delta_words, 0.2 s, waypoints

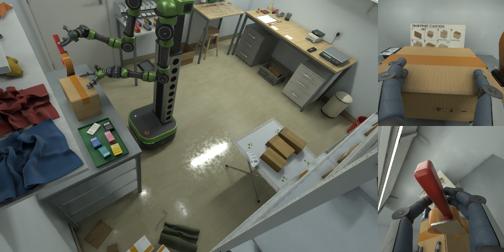R -797 960 1409, -61 26 -75, -40 71 57, 16, tips 0 -18 144, 12 12 145, -12 18 146. L -591 1106 1215, -76 21 -61, -62 7 79, 126, tips 0 75 145, 12 -74 147, -12 -73 147. Base. Camera 1333, 13 77 62, 99 -16 0

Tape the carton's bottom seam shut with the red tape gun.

R left 15 down 25 away 7 tipaway 1 cw 3 tipleft 8 close 15t500532483i500480490m500469485 L right 18 up 36 near 26 tipright 1t500507498i500501501m500503501 B500500500
